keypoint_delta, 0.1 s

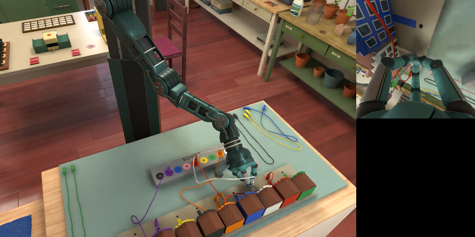R 258 809 508, 43 88 -20, -1 23 97, 1, tips 0 -14 152, 1 0 149, -11 6 152. Base. Camera 1708, 0 70 72, 100 0 0

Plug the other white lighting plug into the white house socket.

R501505500499501504499499496t500514493i489493492m518489489 B500500500
